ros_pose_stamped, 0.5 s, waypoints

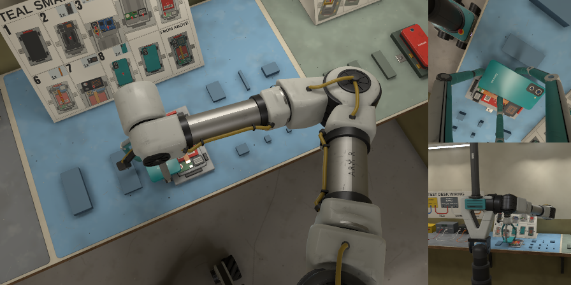R 457 -90 45, 1 1 -100, 100 -2 1, 83, tips 0 -46 199, 42 24 200, -42 25 199. Base. Camera 115 -80 993, 33 -14 -93, -42 -91 -1
pose: {position: {x: 0.4566, y: -0.0896, z: 0.0451}, orientation: {x: -0.714, y: -0.700, z: -0.004, w: 0.000}}
gripper: {position: 0.0832}
thumb: {thumb_x: 0.0000, thumb_y: -0.0463, thumb_z: 0.1990}
index: {index_x: 0.0423, index_y: 0.0242, index_z: 0.1996}
middle: {middle_x: -0.0421, middle_y: 0.0250, middle_z: 0.1994}
base: {forward: 0.0000, left: 0.0000, turn_left: 0.000}

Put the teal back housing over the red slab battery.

pose: {position: {x: 0.4529, y: -0.1520, z: 0.0402}, orientation: {x: -0.714, y: -0.700, z: 0.000, w: 0.000}}
gripper: {position: 0.0687}
thumb: {thumb_x: 0.0000, thumb_y: -0.0399, thumb_z: 0.1985}
index: {index_x: 0.0311, index_y: 0.0190, index_z: 0.1985}
middle: {middle_x: -0.0305, middle_y: 0.0202, middle_z: 0.1984}
base: {forward: 0.0001, left: -0.0001, turn_left: 0.000}
